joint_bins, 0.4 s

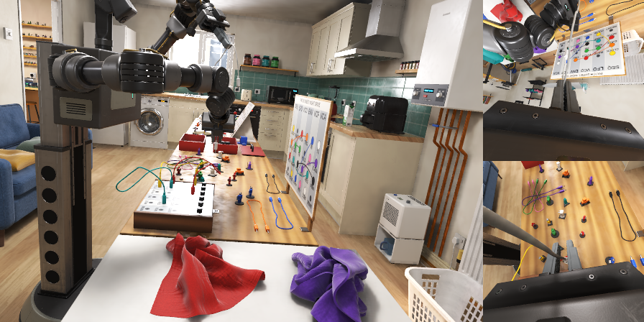R joints 94 37 -92 99 -51 28 64, 525 -83 1005, -12 69 -71, 98 17 0, 14. L joints 139 -2 -89 80 -71 10 153, 538 -111 1333, 61 -35 -71, 50 86 1, 3. Torso joints 705. Base. Camera 716 -1257 1215, -8 97 -23, 99 10 10

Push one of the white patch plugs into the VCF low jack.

145 110 114 127 106 114 135 32 128 127 128 127 128 129 127 0 127 128 128 128
